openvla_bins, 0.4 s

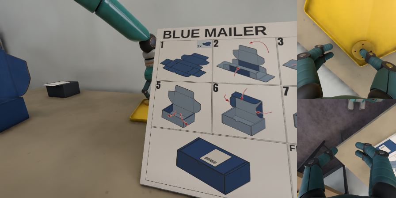R 404 76 -106, -9 92 39, -70 -34 63, 44, tips 0 -31 145, 12 30 147, -12 30 146. L 44 -13 583, 19 89 42, -84 37 -40, 65, tips 0 42 141, 12 -40 142, -12 -40 142. Base. Head 46 18. Camera 982, 0 -95 -31

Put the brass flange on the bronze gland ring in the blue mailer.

128 128 128 128 128 128 90 128 128 128 128 128 128 128 128 128 130 136 124 128 128 128 131 128 128 128 128 128 128 128 128 128 128 128 128 128 128
